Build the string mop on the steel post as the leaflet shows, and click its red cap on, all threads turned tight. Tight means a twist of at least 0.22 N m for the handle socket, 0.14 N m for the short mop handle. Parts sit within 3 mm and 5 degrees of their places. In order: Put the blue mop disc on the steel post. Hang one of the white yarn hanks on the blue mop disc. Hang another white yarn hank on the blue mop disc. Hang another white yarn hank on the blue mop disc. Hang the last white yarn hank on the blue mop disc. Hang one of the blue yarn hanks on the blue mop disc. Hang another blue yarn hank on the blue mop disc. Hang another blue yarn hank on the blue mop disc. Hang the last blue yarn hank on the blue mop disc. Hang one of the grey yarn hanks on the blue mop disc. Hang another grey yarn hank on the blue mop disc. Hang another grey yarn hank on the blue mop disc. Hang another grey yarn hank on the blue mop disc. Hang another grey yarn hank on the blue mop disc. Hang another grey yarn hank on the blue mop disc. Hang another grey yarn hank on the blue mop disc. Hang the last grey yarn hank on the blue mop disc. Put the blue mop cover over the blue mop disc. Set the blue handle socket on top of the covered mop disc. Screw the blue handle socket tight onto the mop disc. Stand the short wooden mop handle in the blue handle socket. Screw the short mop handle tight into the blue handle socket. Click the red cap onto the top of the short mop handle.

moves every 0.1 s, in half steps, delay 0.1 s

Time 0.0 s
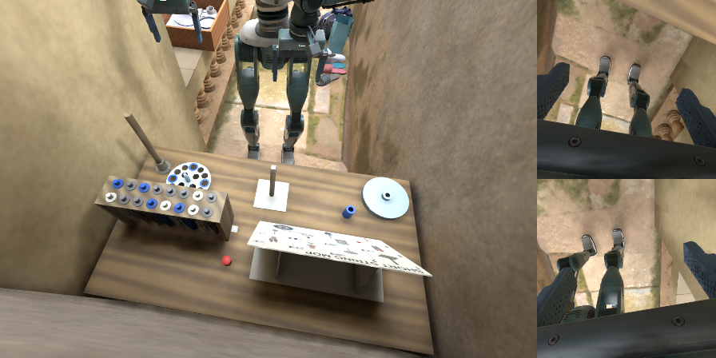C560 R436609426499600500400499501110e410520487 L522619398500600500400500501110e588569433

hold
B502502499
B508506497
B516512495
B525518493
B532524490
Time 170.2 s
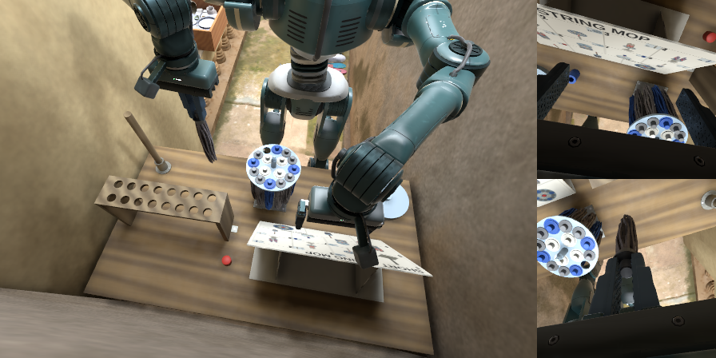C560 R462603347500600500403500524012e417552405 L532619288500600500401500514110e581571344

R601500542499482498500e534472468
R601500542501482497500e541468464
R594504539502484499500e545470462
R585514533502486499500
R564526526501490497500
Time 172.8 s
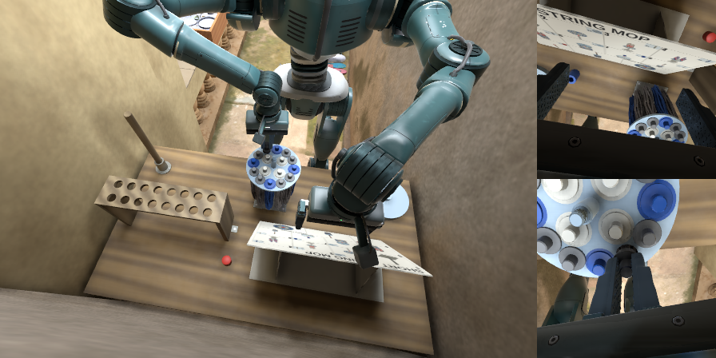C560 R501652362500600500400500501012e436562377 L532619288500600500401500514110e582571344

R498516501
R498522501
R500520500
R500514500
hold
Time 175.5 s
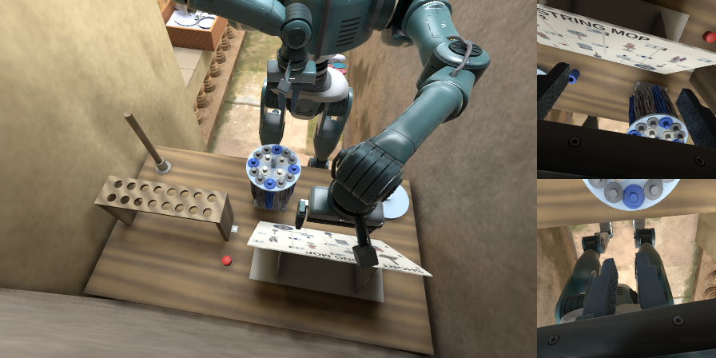C560 R515624374500600500400500501020e443546379 L532619288500600500401500514110e581571344

B495494504
B490487508
B485480513
B481474517
B477469520
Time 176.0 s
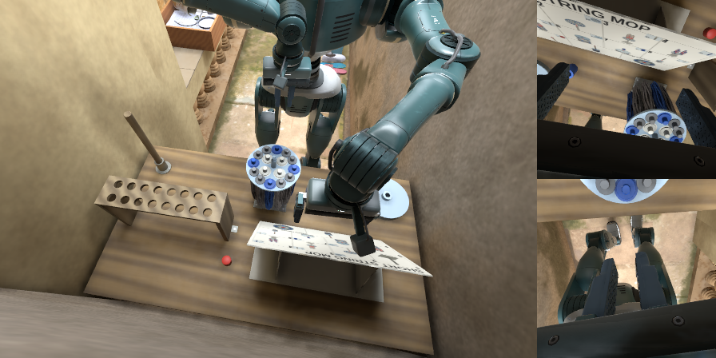C560 R511624378500600500400500498020e440546382 L531619293500600500401500511110e580571349

B475466522
B474464523
B474464524
B474465523
B476467522
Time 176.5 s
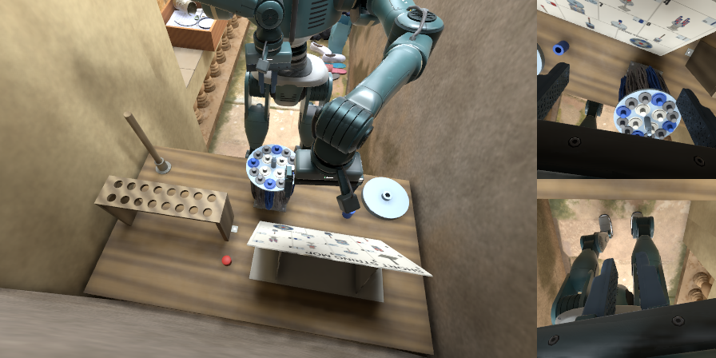C560 R500624392501600500400501490020e430546389 L527619308500600500400500503110e571571367

B478471519
B482476516
B486482512
B492488508
hold
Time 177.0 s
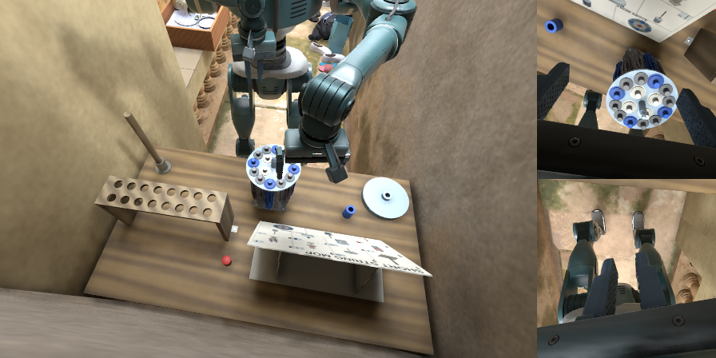C560 R492624401501600500401501484020e421546394 L523619319500600500400500497110e563571382

hold
hold
hold
hold
hold
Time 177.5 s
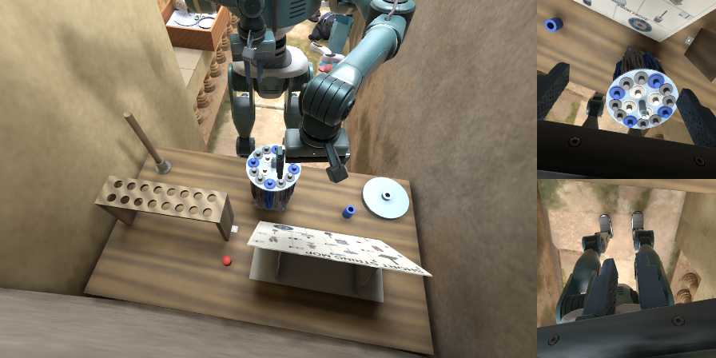C560 R492624401500600500401501484020e420546394 L523619319500600500400500497110e562571383

hold
hold
L515512505500498500460
L533526510500494500460
L556544517500490500460
L571556521500488500460
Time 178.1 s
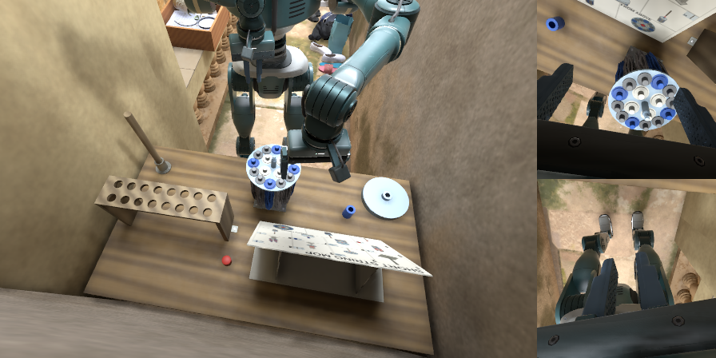C560 R491624401501600500401501484020e420546394 L526621320500600500400500495098e567572383

L580564525501486502465
L584566527501486502500
L584566527500486500500
L581566526500484500500
L581566526500484500500
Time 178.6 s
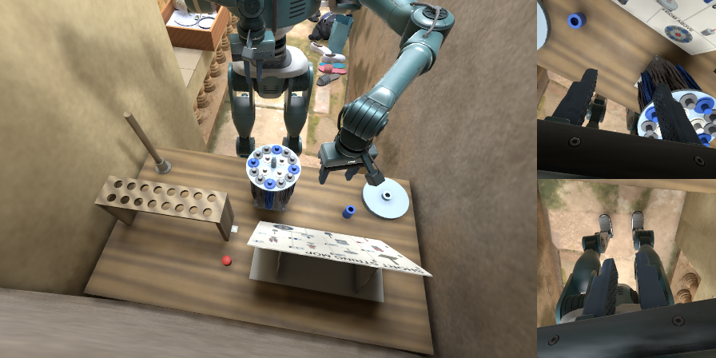C560 R491624401501600500401501484020e420546394 L546637326500600499401500483054e590579387

L583566525502486499500
L583568525503486501500
L583566525501486502500
L583566525500484500500
L583566525500486500500
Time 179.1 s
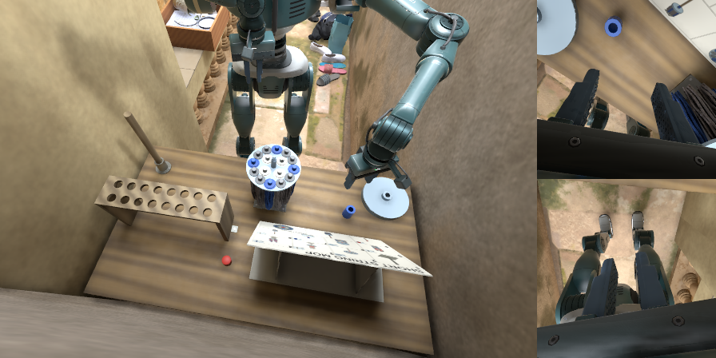C560 R491624401501600500401501484020e420546394 L568655333500600500405500470054e606587396

L583568525500486500500
L583566525500486500500
L583566525500484500500
L583566525500484500500
L583566525500486500500
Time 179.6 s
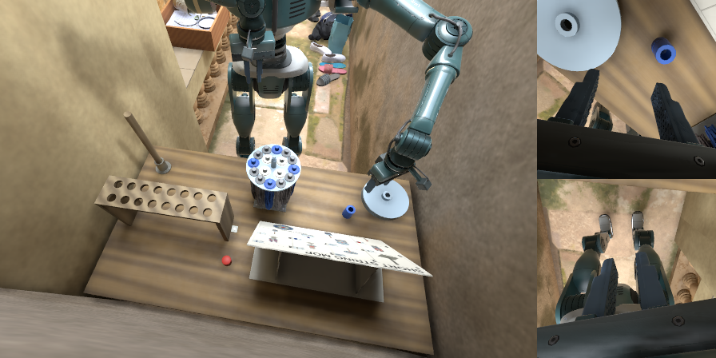C560 R491624401501600500401501484020e420546394 L590672339500600500410500457054e616594405

L580566525499486498500
L568570521499488498500
L551572517500490500500
L530562509
L512546504
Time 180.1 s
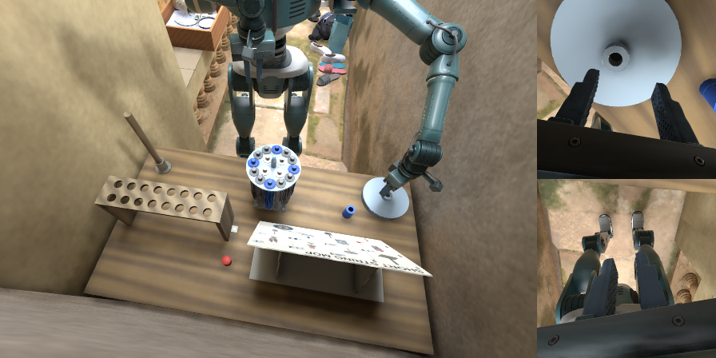C560 R491624401501600500401501484020e420546394 L607688345500600500415500448054e619601411

L502524499
hold
hold
hold
hold
L503512498
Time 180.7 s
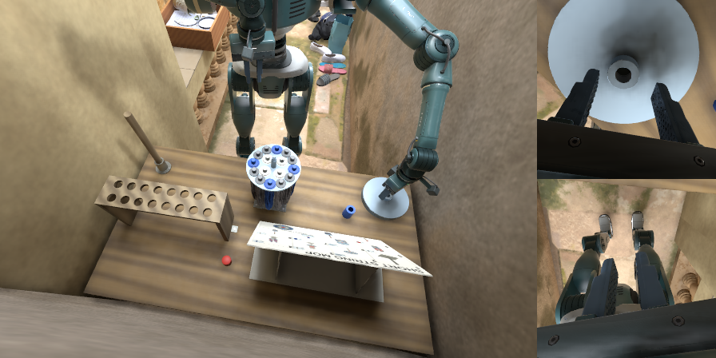C560 R491624401500600500401501484020e420546394 L610697345500600500416500446054e617605410

L509524496
L508532497
L504530500
L501518502
hold
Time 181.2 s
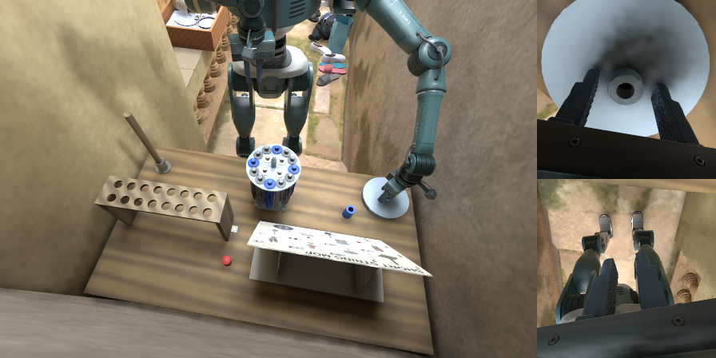C560 R491624401500600500401501484020e420546394 L612703345500600500416500446054e614608409

hold
L500500500499500498460
L500500500500500500460
L500500500500500500460
L500500500500500500460
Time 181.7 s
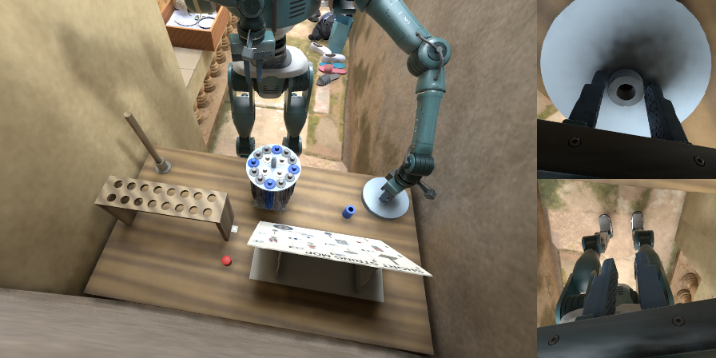C560 R491624401501600500401501484020e420546394 L612703345500600500416500446036e614608409

hold
hold
L500498500
L500480500
L500456500e520468506
L494428499e530452514
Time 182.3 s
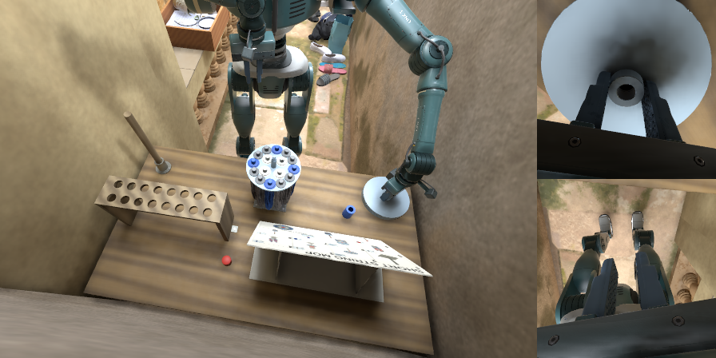C560 R491624401500600500401501484020e420546394 L612700345500600500416500446033e615608409

L486408500e533446514
L472398501501504502500
L459398503501506502500
L442408502500508500500
L427416501500510500500
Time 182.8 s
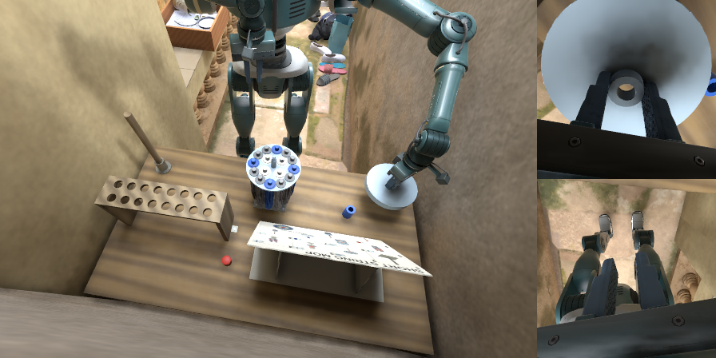C560 R491624401500600500401501484020e420546394 L606679345500600499414500448033e623595413

L416430502502514499500
L407438503501514502500
L402444503501514502500
L401446502500514500500
L401448502500514500500
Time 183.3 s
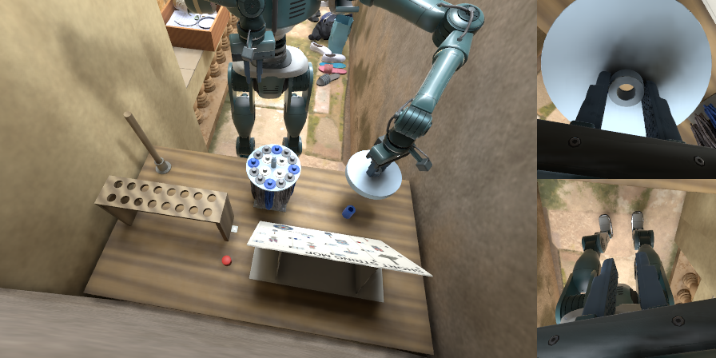C560 R491624401500600500401501484020e420546394 L582659346500600499409500459033e621588409

L401446502500514500500e462478460
L402446503501514502500e461476461
L402446503500514500500e454474458
L402448503500514500500
L402446503500514500500
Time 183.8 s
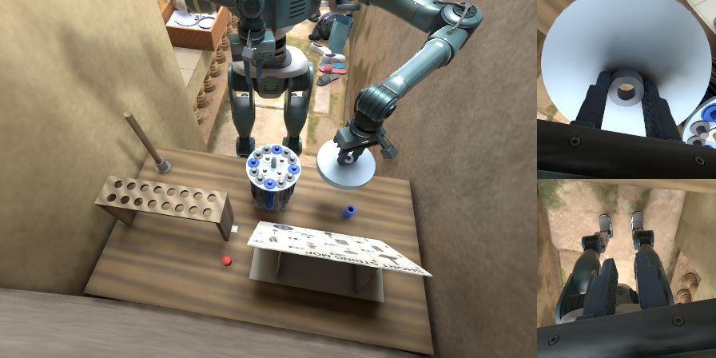C560 R491624401500600500401500484020e420546394 L556645347500600499404500471033e611583400

L401446502501514502500
L404446502500514500500
L401446502500514500500
L402448503500514500500
L401454502500514500500
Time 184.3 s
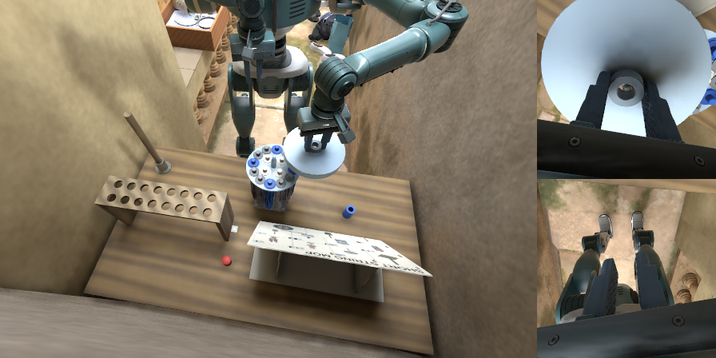C560 R491624401500600500401500484020e420546394 L533632348500600500402500483033e595577390

L404466502500514500500
L416496502498512501500
L433528503498510501500
L458554501500506500500
L478562500501504502500
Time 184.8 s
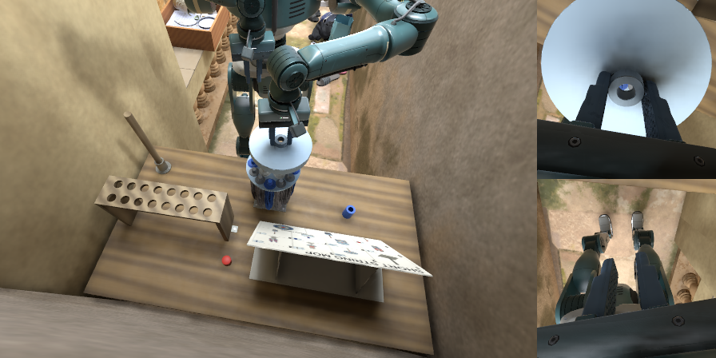C560 R491624401500600500401500484020e420546394 L509630349500600500400500495033e576575384

L494558502
L500544500
L500526500
hold
hold
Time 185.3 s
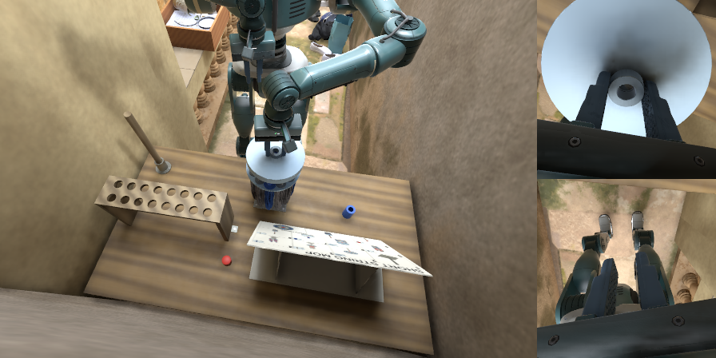C560 R491624401500600500401501484020e420546394 L507641349500600500400500496033e574582383

hold
L497508499
L494518499
L494526499
L497524499
hold
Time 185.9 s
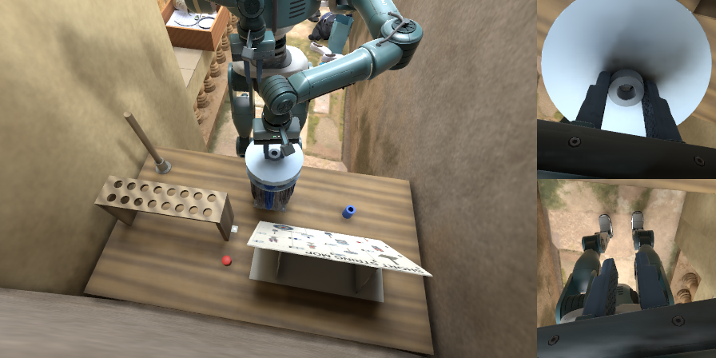C560 R491624401501600500401501484020e420546394 L506644348500600500400500496033e573583383

L501504502
hold
L500500500
L500502500
L500510500
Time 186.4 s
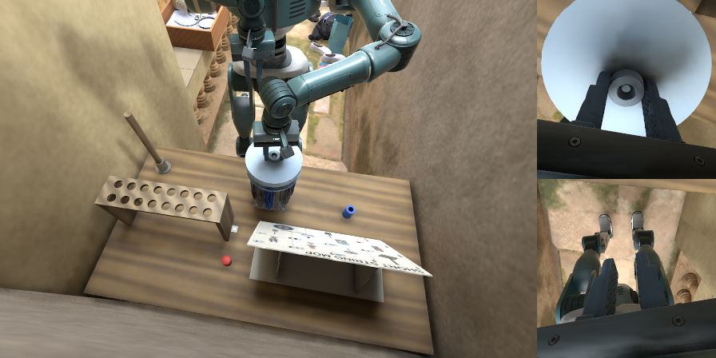C560 R491624401501600500401501484020e420546394 L506646348500600500400500496033e573584383

L501520497e494502499
L501526497
L500524500
L500516500
L500506500
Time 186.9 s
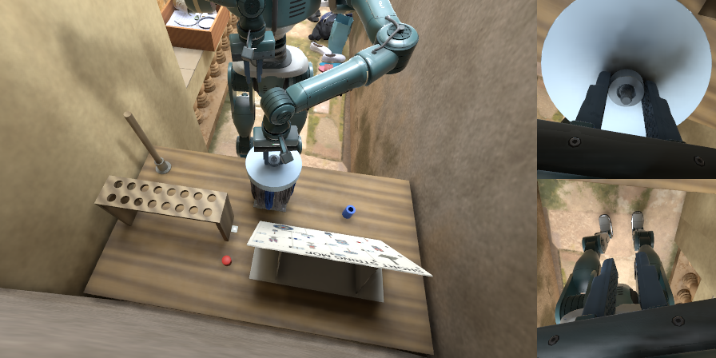C560 R491624401500600500401501484020e420546394 L507651348500600500400500496033e572586383

hold
hold
L500504500500500500513
hold
hold
hold
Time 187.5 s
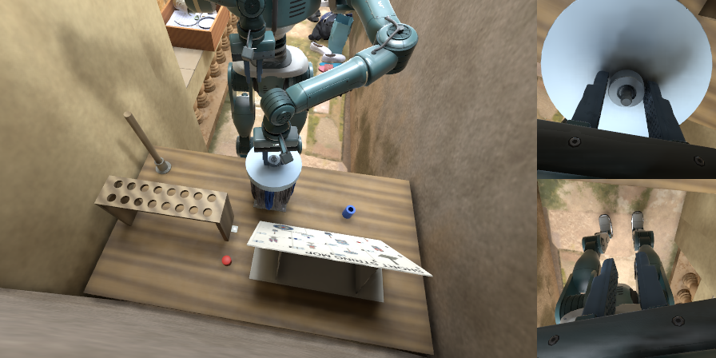C560 R491624401500600500401501484020e420546394 L507652348500600500400500496041e572586383

L500490500
L500470500
L503444498
L509424496
L526430493500498500503
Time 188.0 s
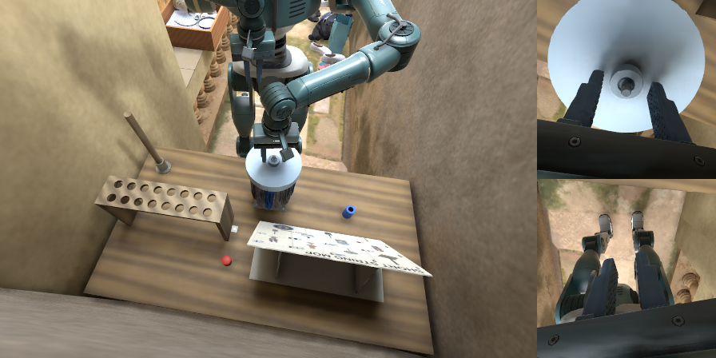C560 R491624401501600500401501484020e420546394 L507646348500600500400500496046e573583383

L552460485500494500500
L575500480500492500500
L589532476502492499500
L595548475502492499500
L597552473500490500500
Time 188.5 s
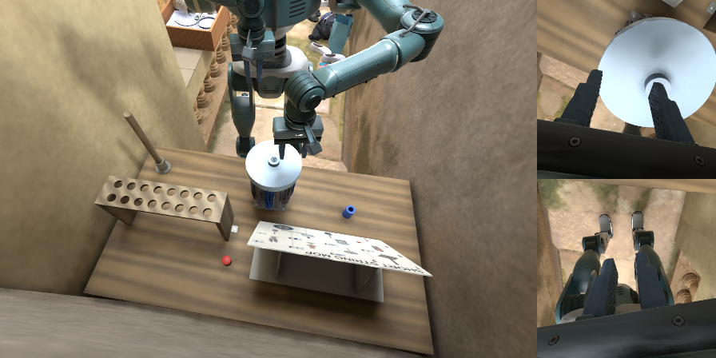C560 R491624401501600500401501484020e420546394 L521639344500600500400500491049e584580385

L597552473500490500500
L598552475500492500500
L597552473500492500500
L597552473499490498500
L594554476499490498500
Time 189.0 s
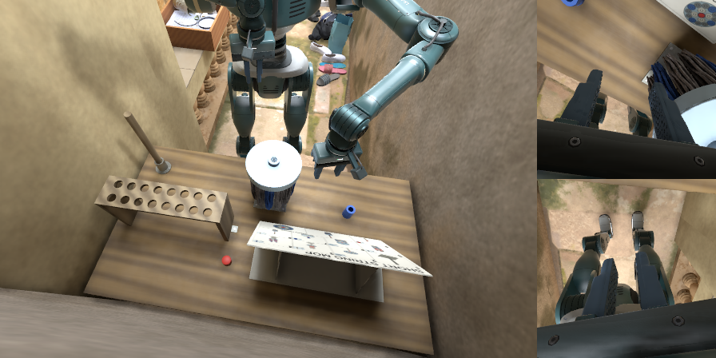C560 R491624401501600500401501484020e420546394 L544651338500600500401500484049e598586391

L586558475500492500500
L577566479500494500500
L563572483500494500500
L551578486
L536580489499496498500
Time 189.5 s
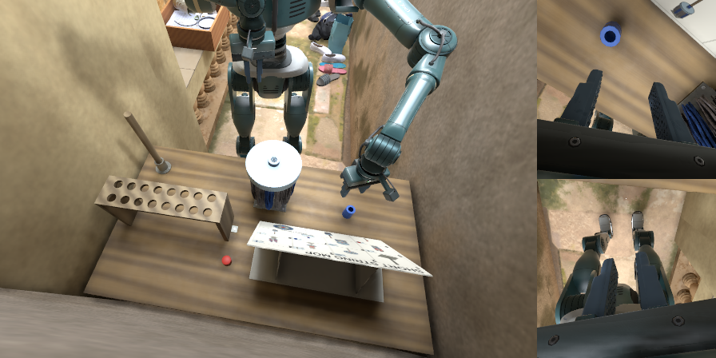C560 R491624401501600500401501484020e420546394 L568669331500600501403500476049e602594395

L523580492
L513578494
L506570498
L502558499498500501500
L500536500
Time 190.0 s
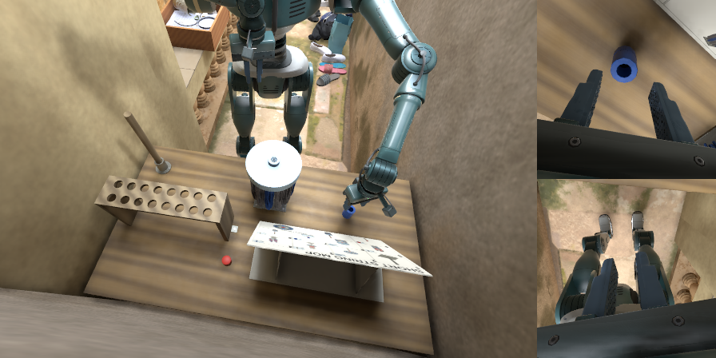C560 R491624401500600500401501484020e420546394 L574690329500600501403500474049e596605394

L500516500
hold
hold
L501512502
L504522502
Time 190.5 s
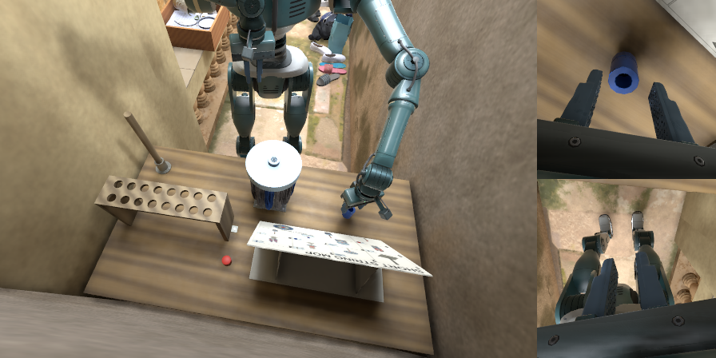C560 R491624401500600500401501484020e420546394 L574694329500600500403500474049e594607394

L502530503
L502528499
L500528500
L500524500
L500514500
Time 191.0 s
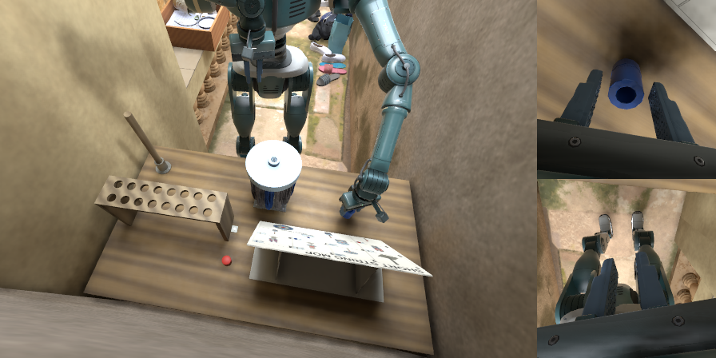C560 R491624401500600500401501484020e420546394 L575702330500600500403500474049e591611394

L500506500
hold
L500500500500500500460
L500500500500500500460
L500500500500500500460
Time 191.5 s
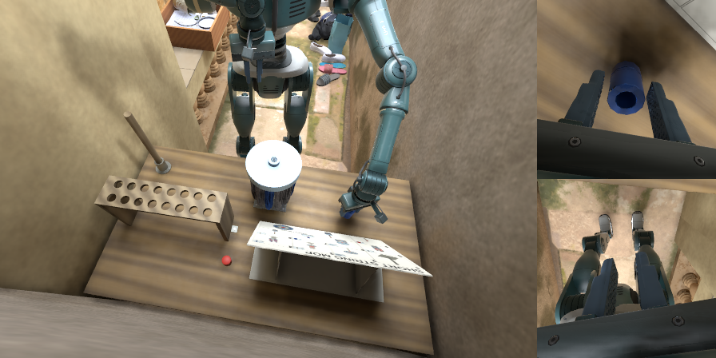C560 R491624401500600500401501484020e420546394 L575703330500600500403500474040e589613394

L500500500500500500464
hold
hold
L500496500
L500480500
L498458501500498500500
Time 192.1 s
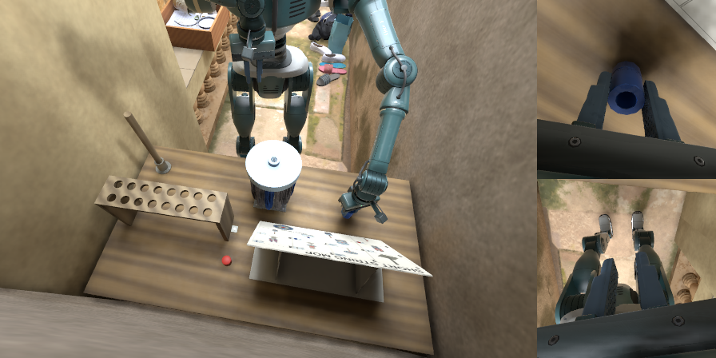C560 R491624401501600500401501484020e420546394 L575703330500600500403500474031e589613394

L492430503500494500500
L482408505500490500500
L468400509500482500500
L455402512502476499500e524442497
L443410515503470501500
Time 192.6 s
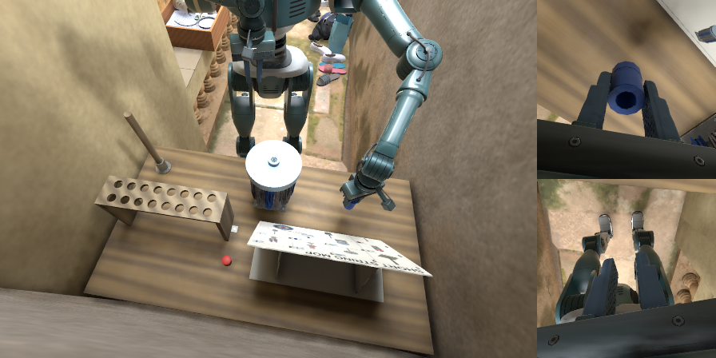C560 R491624401501600500401501484020e420546394 L570682331500600499406500465031e599602395

L434418516501464502500
L429426519501462502500
L429430519500462500500
L429432519500460500500
L430432517500460500500
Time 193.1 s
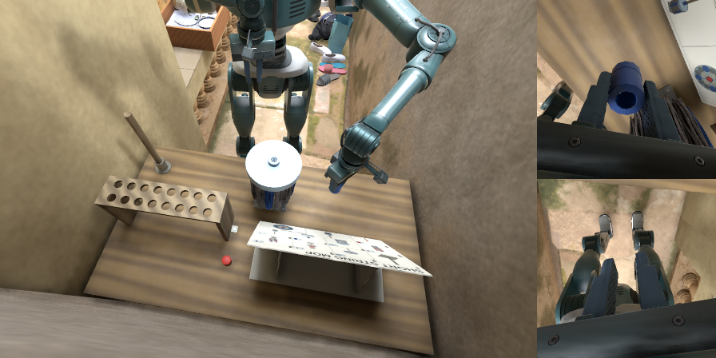C560 R491624401500600500401501484020e420546394 L553662336500600499422500437031e600591393

L431432518503462501500
L431432518502462499500
L429432519500462500500
L429432519500462500500
L431432518500460500500
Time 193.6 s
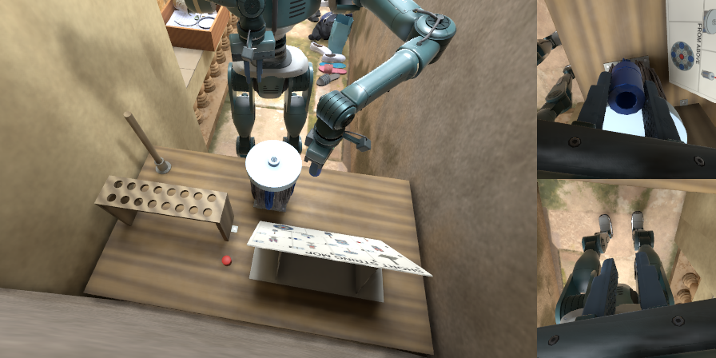C560 R491624401500600500401501484020e420546394 L534644341500600500449500414031e593583389

L430432517500460500500
L431434518500462500500
L431438518500462500500
L433454517500462500500e451470491
L437478517500464500500e455480493
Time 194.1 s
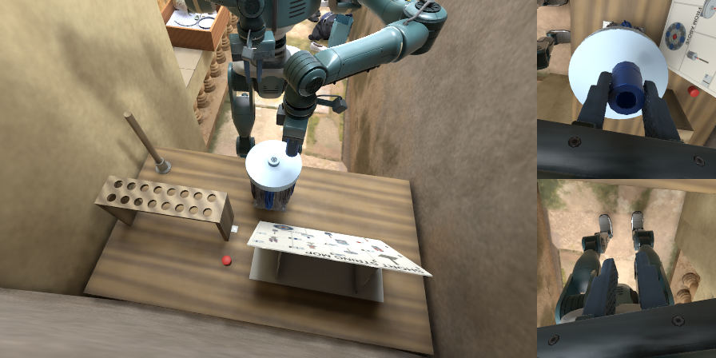C560 R491624401500600500401500484020e420546394 L516627346500600500482500402031e581575385

L451516512500472500500
L468546509500482500500
L483556504
L494546502498496501500
L498526501
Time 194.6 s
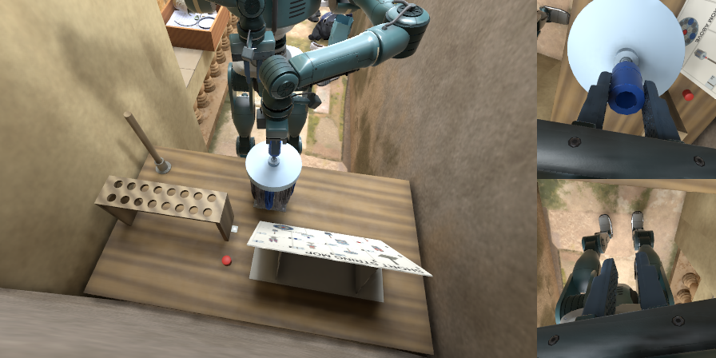C560 R491624401500600500401501484020e420546394 L507632348501600500499500400031e573576383

L501510502
hold
hold
L500508500
L502516499501500502500
L502520499
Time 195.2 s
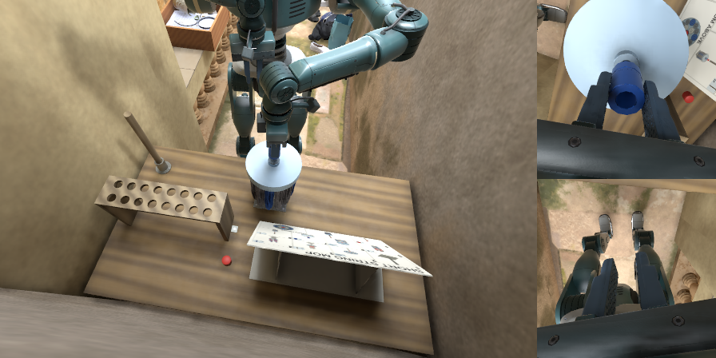C560 R491624401501600500401501484020e420546394 L506636348500600500500500400031e573578383

L502518499
hold
hold
L499502498
hold
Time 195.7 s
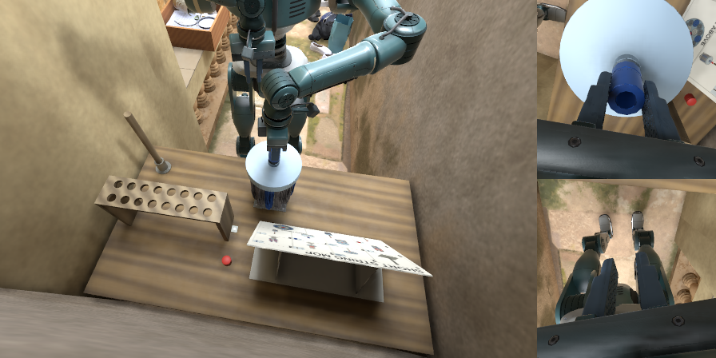C560 R491624401501600500401501484020e420546394 L507640348500600500500500400031e573580383

hold
L499502498500546500500
L499502498500592500500
L500502500500614500500
L500502500498616501500
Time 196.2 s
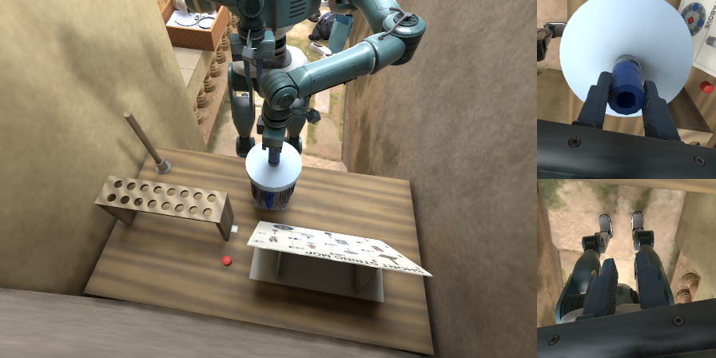C560 R491624401500600500401501484020e420546394 L507640348500600501480501402031e573580383

L500502500499614503500
L500502500500614500500
L500502500500614500500
L500502500500614500500
L500502500500614500500
